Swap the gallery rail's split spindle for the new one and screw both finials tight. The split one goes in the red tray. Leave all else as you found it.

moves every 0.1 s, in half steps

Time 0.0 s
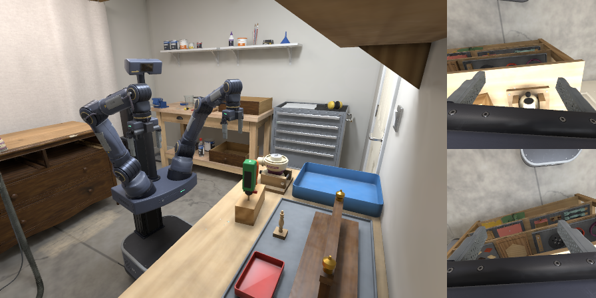C519 R421581477500600500565500576110e355546513 L511580531500600500564500577110e471553591

R498498502 L498498502
R500496502 L498496502
R500490502e502490500 L498490502e500492498
R500480502e500480500 L500480502e500480500
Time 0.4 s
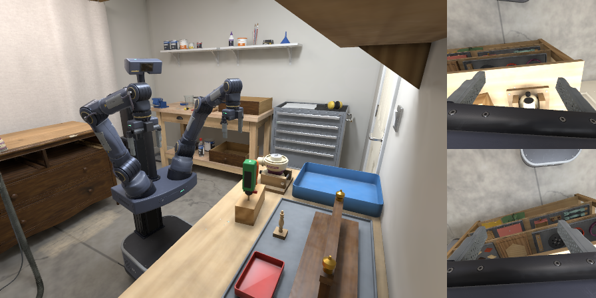C519 R421580477500600500565500576110e356546513 L511580531500600500564500577110e471552591

R498470502e500468500 L500470502e500468500
R498462502e500462500 L500462502e502462500
R500454502e502458498 L498454502e502458498
R498446502e504456498 L498446502e502460494
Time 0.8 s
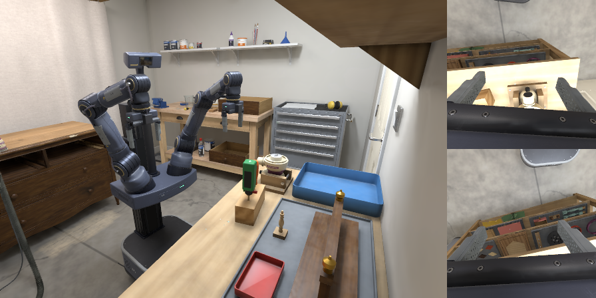C519 R421572477500600500564500576110e356538513 L511572531500600500564500577110e471545591

R498444502e504456498 L498444502e500460492
R498450502e502458498 L500450502e500460494
R498456502e502458498 L500456502e500458498
R500456502e502456500 L500456502e502456500
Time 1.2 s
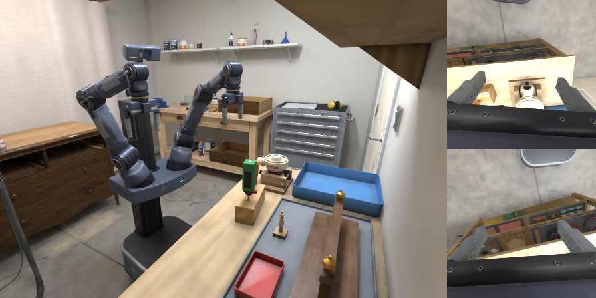C519 R421561477500600500565500576110e356529512 L511561531500600500564500576110e471536590

R500454502e502456500 L498454502e502456500
R500456502e500454500 L498454502e500456500
R498456502e500456500 L498456502e500456500
R498452502e500454500 L498452502e500456498
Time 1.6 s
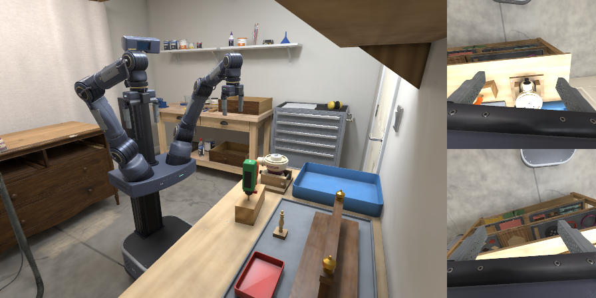C519 R421552477500600500565500576110e356520512 L511551531500600500564500576110e471527590

R498454502e500456500 L500454502e500456500
R498454502e502456500 L500456502e500456498
R498456502e500456500 L498458502e500456500
R500456502e502456500 L498456502e500458500
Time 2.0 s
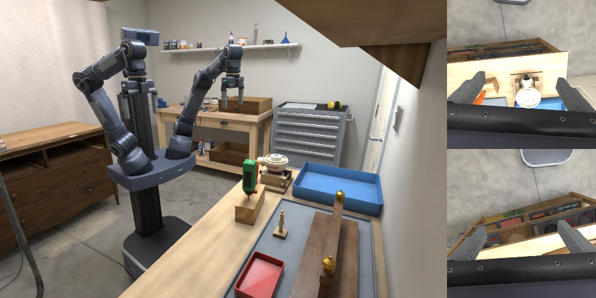C519 R421542477500600500565500576110e356511512 L511543531500600500564500576110e471518590

R500454502e502456500 L498452502e502456498
R500452504e502456498 L500452504e502456498
R498456502e500456500 L500456504e500456500
R498456502e500456500 L498456502e500456500
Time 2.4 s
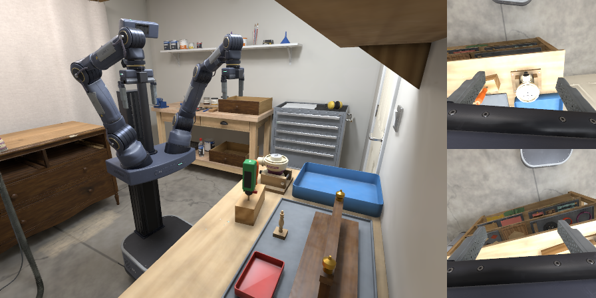C519 R421533477500600500565500576110e356502512 L511533531500600500564500577110e471509590

R498456502e500456500 L498456502e500458498
R498454502e500456500 L498454502e502456498
R500456502e502456500 L498456502e502458500
R500456502e500456500 L498456502e500456500
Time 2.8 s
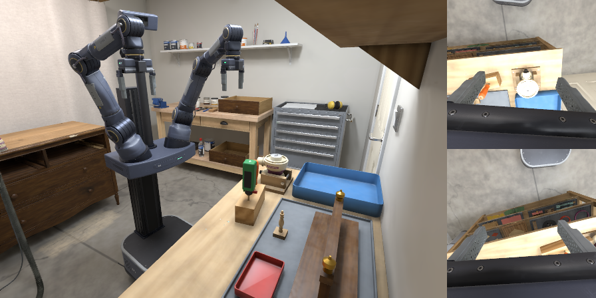C519 R421524477500600500565500576110e356493513 L511524531500600500564500577110e471500590

R498456502e500456500 L500458502e500456500
R498460504e498456500 L498460502e500456502
R498468504e496458500 L498468502e500456506
R498478502e498470500 L498476504e500468506
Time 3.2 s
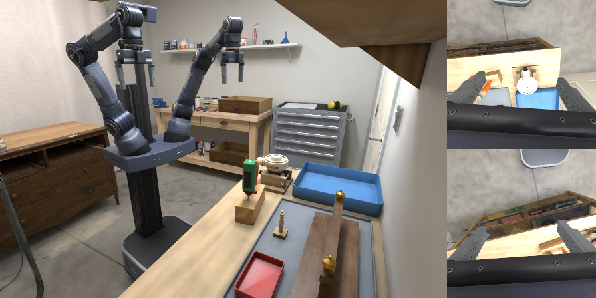C519 R421517477500600500565500576110e356484513 L511517531500600500564500577110e471490591

R498488502e500484500 Le500484502
hold
R500496502
L498496502
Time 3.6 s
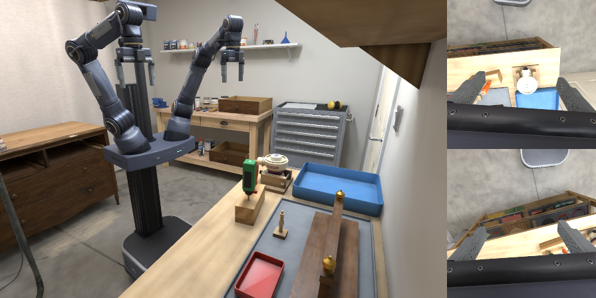C519 R421516477500600500565500576110e355482513 L511516531500600500564500577110e471488591

hold
hold
B502498501
B506494502
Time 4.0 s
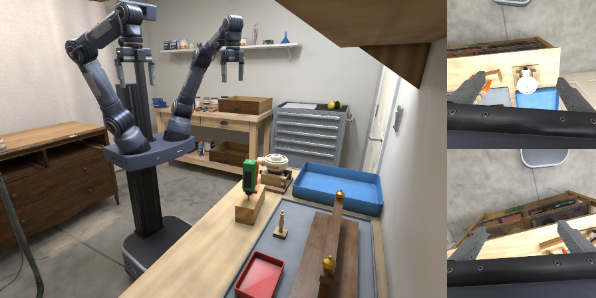C519 R421516477500600500564500577110e356482512 L511516531500600500564500577110e471488591

B513488504
B520481507
B526475509
B532469511
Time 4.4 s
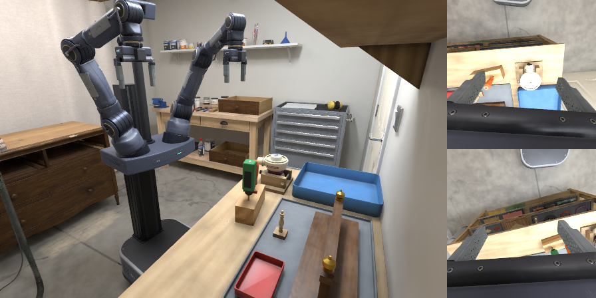C519 R425516466500600500563500578110e358482502 L513516521500600500563500578110e472488582

B538464512
B543459514
B547456515
B550453517
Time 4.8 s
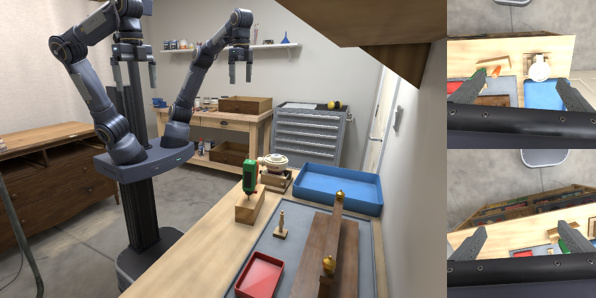C519 R433516442500600500560500580110e364482477 L519516501500600500559500580110e475488562

B551451517
B553450518
B554449518
B554450518
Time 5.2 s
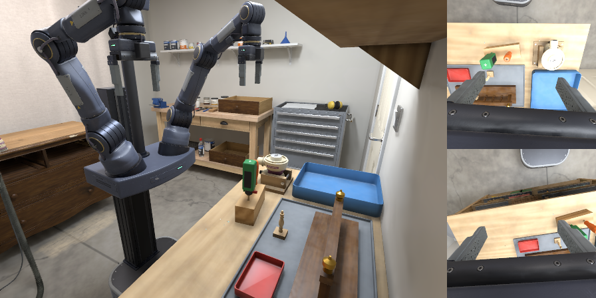C519 R443516415500600500555500583110e373482446 L527516478500600500555500583110e480488537

B552451517
B549454516
B546456516
B543459515
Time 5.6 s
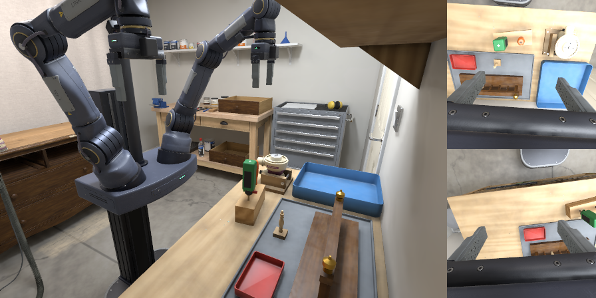C519 R454516390500600500551500586110e383482418 L535516458500600500551500586110e485488513

B538463513
B533468511
B527475509
B521481507
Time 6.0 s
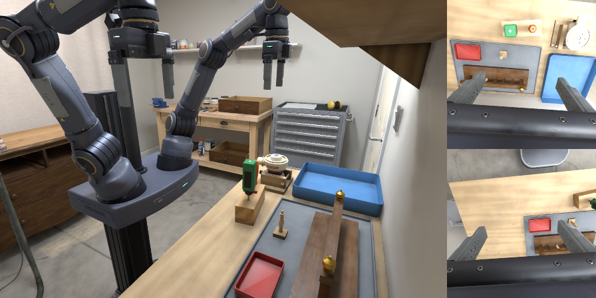C519 R462516374500600500549500587110e391482398 L540516444500600500549500587110e490488497

B514487504
B506493502
hold
hold
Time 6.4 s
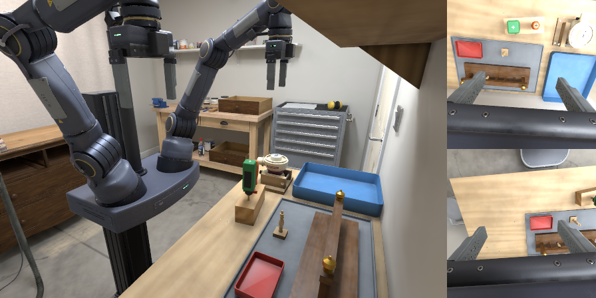C519 R464516371500600500548500588110e393482393 L541516442500600500548500588110e491488493

hold
hold
hold
hold
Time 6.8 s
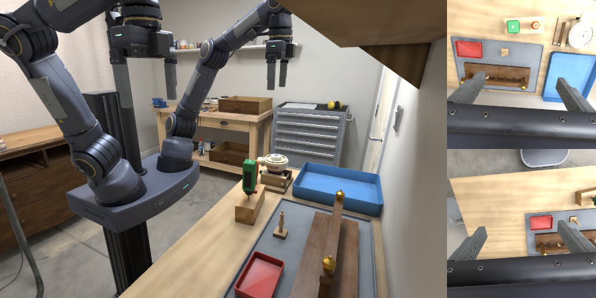C519 R464516371500600500548500588110e393482393 L542516441500600500548500588110e491488493

hold
R516516498500500500460 L504516500500500500460
R536534494498500498460 L510538498498500498460
R560556488498500498460 L518562494498500496460
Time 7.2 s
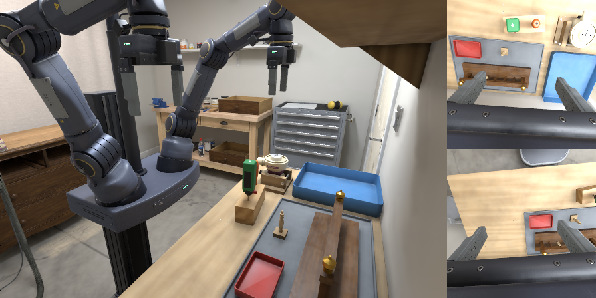C519 R469521370500600500548500588110e395482392 L543521441501600500548500588100e491488494

R574568487498500496500 L522576494498500496460
R582578485498500496500 L526586492498500496460
R582578485498500494460 L528588490496500496465
R582578485498500494460 L528588490496500496500
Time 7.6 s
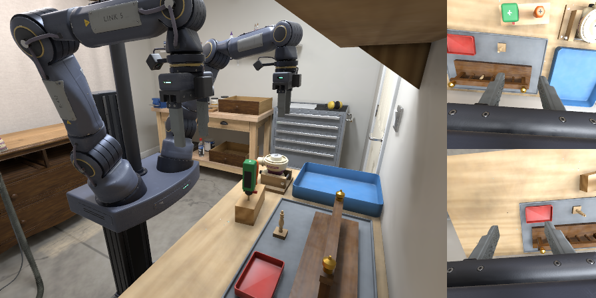C519 R484535367502600499548500588070e407483389 L548537439503600499548500588052e492488496

R582576483496500494500 L530588490498500496500
R586578483 L536588486498500494500
R586576483498500494500 L542584484496500494500
R586576483498500494500 L546582482496500494500
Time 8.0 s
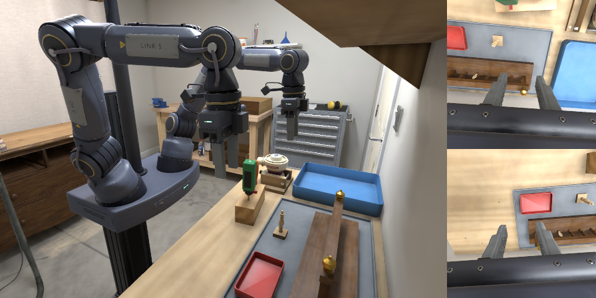C519 R503553363505600498548500587044e423487385 L557557436506600496548500588044e497492494

R586574483496500494500 L550576482
R590572483496500494500 L556572480498500496500
R590570483496500494500 L564568478496500494500
R590568481498500494500 L566562476
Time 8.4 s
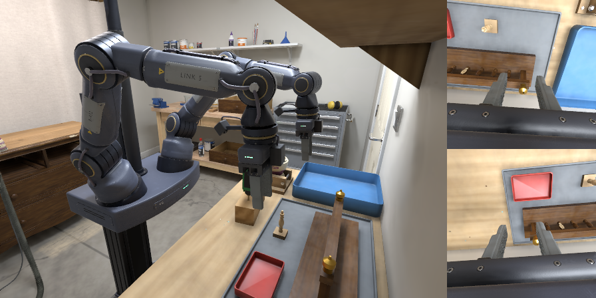C519 R522568359508600495548500587044e440495382 L570572431509599495548500588044e505500487

R592568481498500494500 L568558474498500494500
R592566481496500494500 L570556472498500494500
R594564481496500494500 L572556473496502494500
R592562481496500494500 L568552474
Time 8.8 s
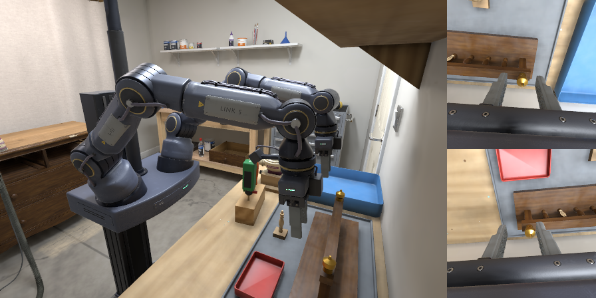C519 R541582355511599494549500587044e458510380 L584584425512599493549500587044e515514479

R584556483496500494500 L560544478498500496500
R566544486496500494500 L546534482498500496500
R546528490 L530522488
R522512496 L512510496
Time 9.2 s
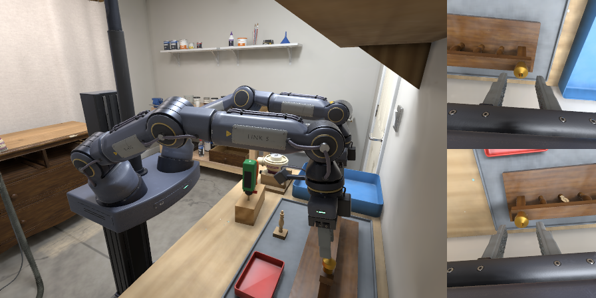C519 R554591352513599492548500587044e471528382 L594591422514599492549500587044e521529472

R506504500
hold
hold
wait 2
R496498502
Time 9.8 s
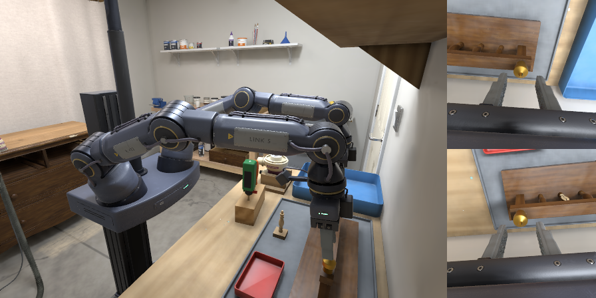C519 R555591352514599492548500587044e472530382 L594591422514599492549500587044e521530471

R494496502 L494498502
hold
L496496502
R496500502
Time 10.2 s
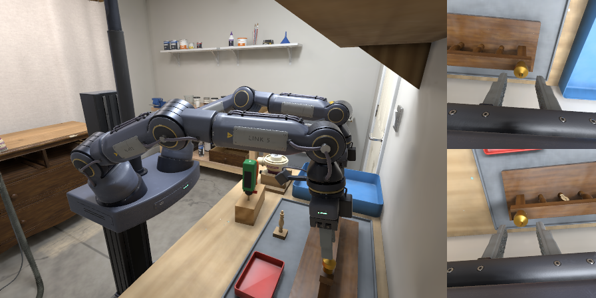C519 R554591352514599492549500587044e472529382 L593591422514599492549500587044e521529472

hold
R498506502 L498512500
R500518500 L502534498
R502532498 L504550496
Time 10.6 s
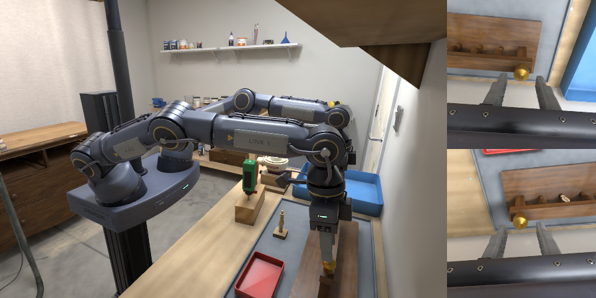C519 R554593352514599492548500587044e472530382 L594594421514599492549500587044e521531471

R504542496500502498500 L504552496
R502542496 L504536498498498498467
R500536498 L500516502
R500520500
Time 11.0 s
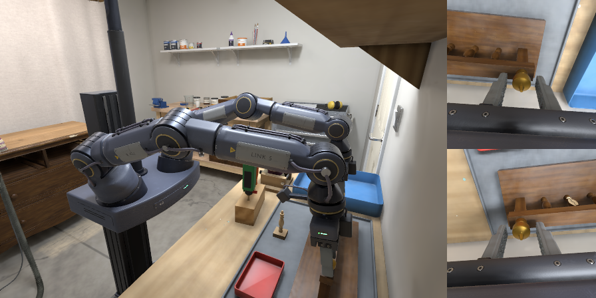C519 R556602351514599492549500587044e473534381 L595602420514599492548500588038e523535470

R498508500 L496498502
hold
hold
R498498502500500500466
hold
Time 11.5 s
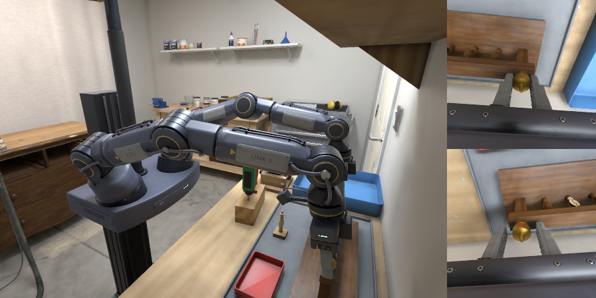C519 R556602350514599492549500587044e473535381 L595602420514599492548500588025e522535471

hold
hold
hold
hold
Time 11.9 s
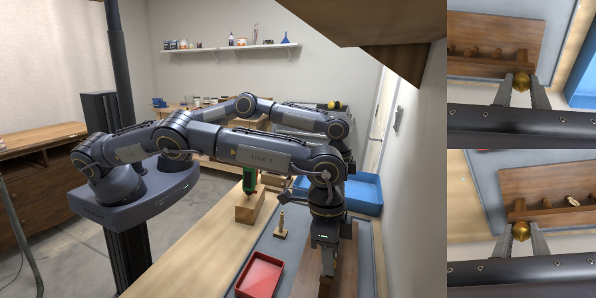C519 R556602351514599492549500587025e474535381 L595602420514599492548500588025e523535471

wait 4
R496488502 L498488502
R496478504 L496478502
R488474508 L488474506
R478478512 L476478512
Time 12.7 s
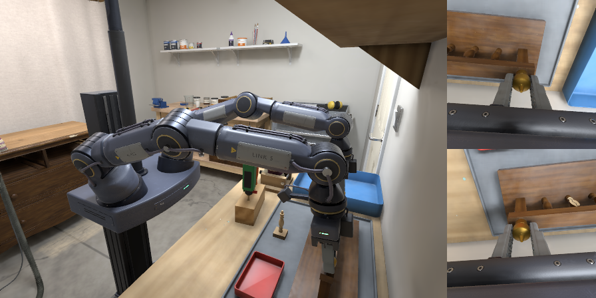C519 R556601351514599492549500587025e473533381 L595600421514599492548500587025e522533471

R470486516 L470488516
R470488518 L470488516
R474494514 L474494514
R480502512 L478502510
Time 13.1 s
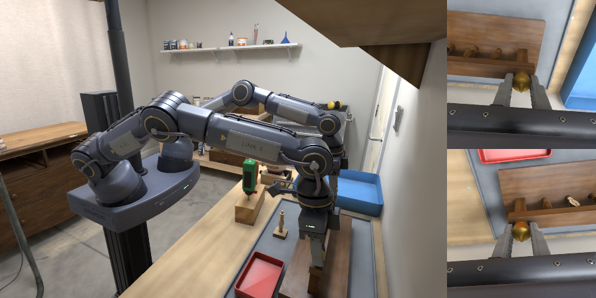C519 R550599354514599492549500587025e468524381 L590599424515599492548500588025e520523475

R486510506 L486510506
R494514504500500500519 L494514502502500500519
R498510502 L498510500
L498502500500500500500
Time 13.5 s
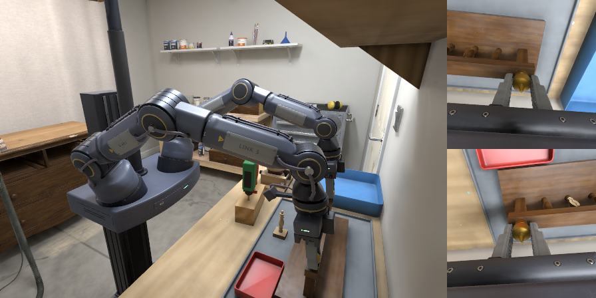C519 R549602354514599492549500587028e467523380 L589602424515599492548500588034e520523476

hold
hold
hold
hold
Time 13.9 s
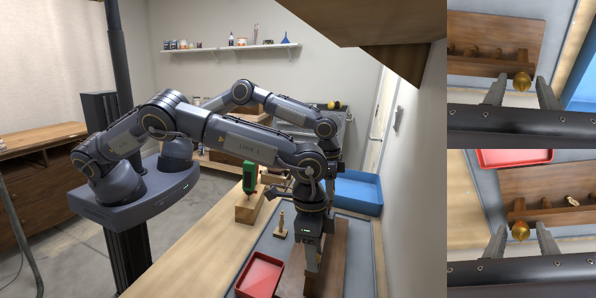C519 R549602354514599492549500587044e467524380 L588602424514599492548500588044e520523476

hold
R496498502504506504500 L496498502504506504500
R496498502508512508500 L496498504508514508500
R496498500510520514500 L496500504510522514500
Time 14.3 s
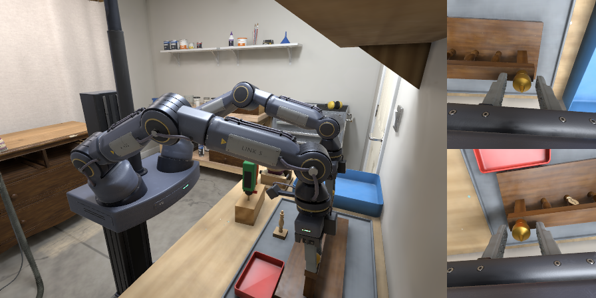C519 R549602354510599495554499584044e469526380 L588602424510599495554499584044e521526474

R494498500512524516500 L496498504512524516500
R494498502510520514500 L496498504510522514500
R494498502506520510500 L494498502506522510500
R494498504504548506500 L494498504504548506500
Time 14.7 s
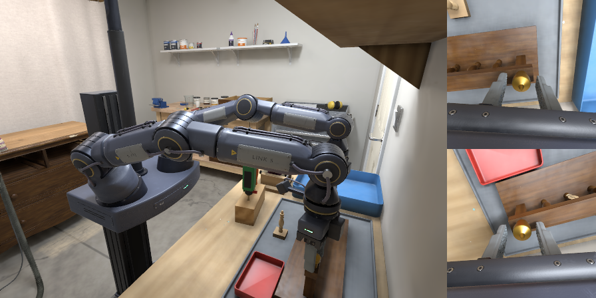C519 R549602354501600500567500574044e474536382 L588602424500600500568500573044e523536470

R496498504502580502500 L496500504502578502500
R496500502500598500500 L496498502500598500500
R496498502500598500500 L496498502500600500500
R496498502500598500500 L496498502500600500500
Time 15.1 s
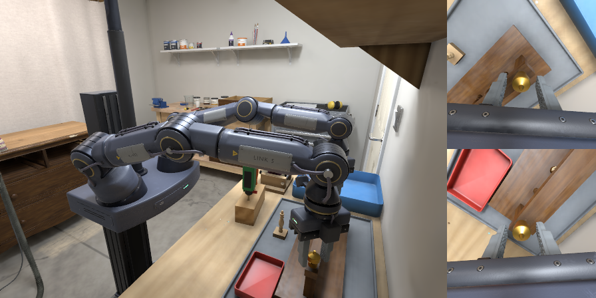C519 R549602355500600500599500515044e475537383 L588602425500600500599500515044e523539470

R496498502500600500500 L496500502500600498500
R496500502500602500500 L496500502500600498500
R496498502500600498500 L496498502500598500500
R496498502500600498500 L498498502500602500500
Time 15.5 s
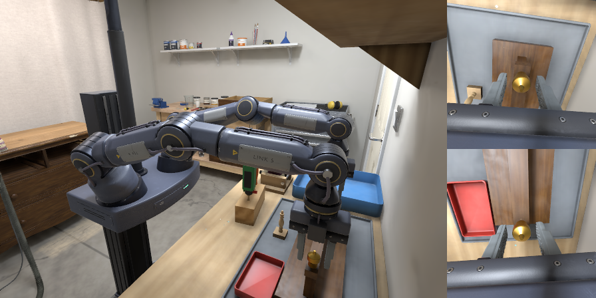C519 R548602355500600500584500446044e475537384 L588602424500600500584500446044e524538470

R496498500500600500500 L496498502500602500500
R496498502502600500500 L496498502500600500500
R498498502500600500500 L496498502500598500500
R496498502500602500500 L496500502500602500500
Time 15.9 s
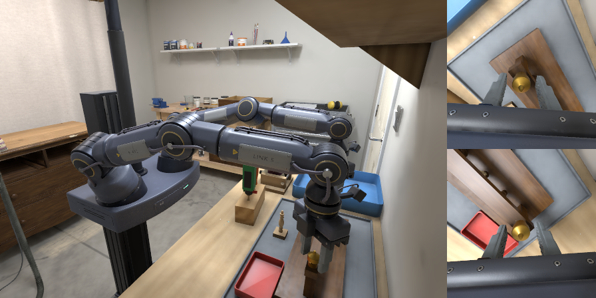C519 R549602354500600500528500404044e476536385 L588602425500600500528500404044e524539471

R496500502500592500500 L496498502500594500500
R496498500500560498500 L496498502500560500500
hold
R496498502500504500500
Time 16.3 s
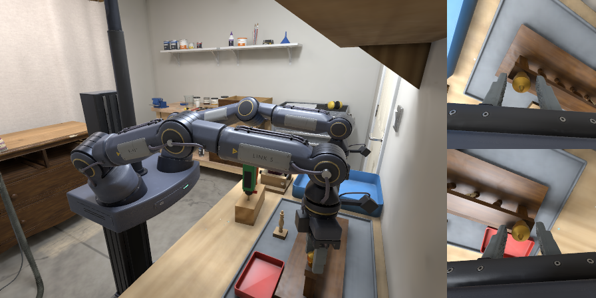C519 R549602354501600500493500400044e476536385 L588602425500600500493500400044e524539471

R496498502500500500474 L496498502500500498474
hold
hold
hold
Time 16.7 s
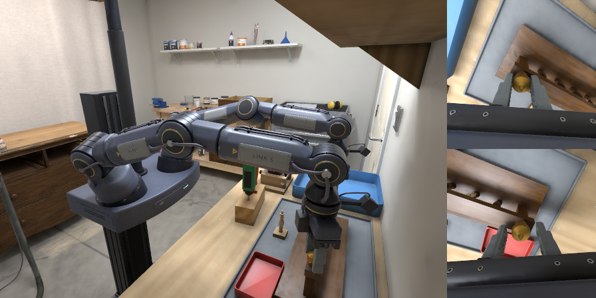C519 R548602354501600500493500400044e476536385 L588602425501600501493501400026e524539471

hold
hold
L496498502498500500491
hold
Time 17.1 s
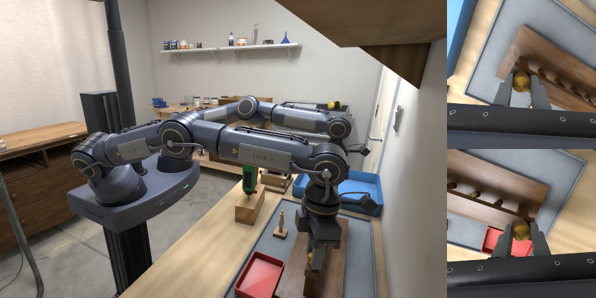C519 R549602355501600500493500400025e476536385 L588602425501600500493500400025e524538471

hold
hold
R496498500500500500491
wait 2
R496498500500456500500 L496498502500456500500
R496498500498412500500 L496498502500412500500
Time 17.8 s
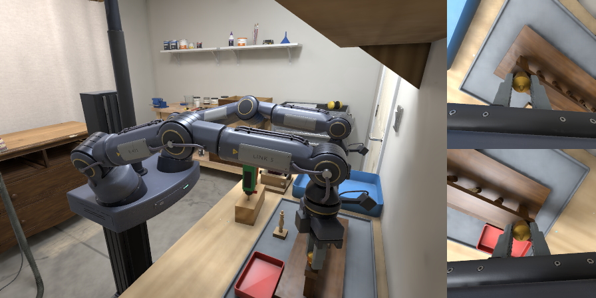C519 R549602355500600501512501401025e476536385 L588602425501600500512500401025e524538471

R496498500498388500500 L496498502500388500500
R496498500498388500500 L498498502498388500500
R496498500498388500500 L498498502498388500500
R496498500498390500500 L498498502500390500500
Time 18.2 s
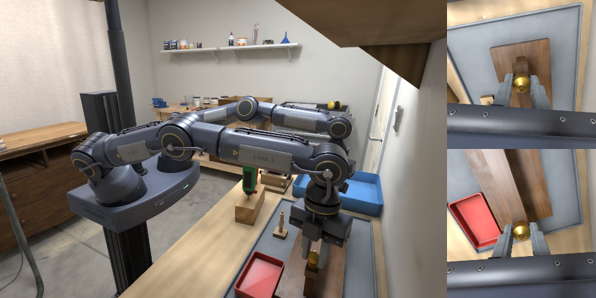C519 R549602355500600501573500432025e476537384 L588602425500600500573500431025e524538470

R496498500498390498500 L498498502500390500500
R496498502498388498500 L496498502500388500500
R496498502500390500500 L496498502500390500500
R496498502500390500500 L496498502500390500500
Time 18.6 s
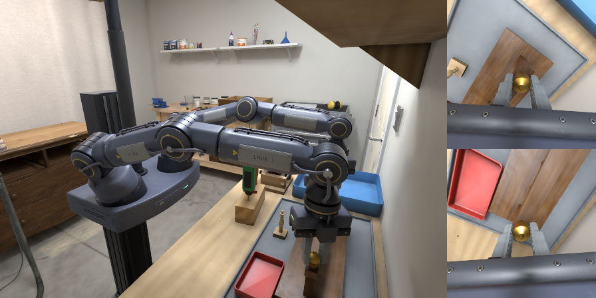C519 R549602355500600500599500513025e475537383 L588602425500600500599500513025e523538470

R496498502500388500500 L496498502500388500500
R496498500500390500500 L496498502500390500500
R496498500498388498500 L496498502500388500500
R496498500498388498500 L496498502500388500500
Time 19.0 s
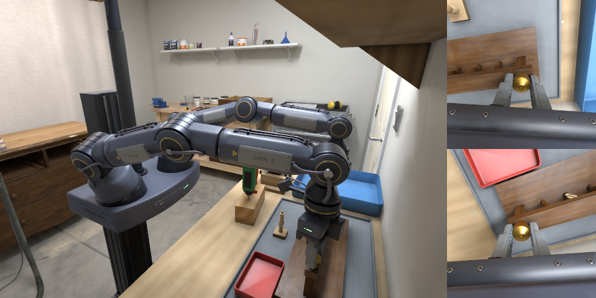C519 R549602355501600500560500580025e475537383 L588602424500600500560500580025e523538469

R496498500500390500500 L496498502500390500500
R496498500500390500500 L496498502500392500500
R496498502498390500500 L496498502500390500500
R496498500498390498500 L496498502500390500500
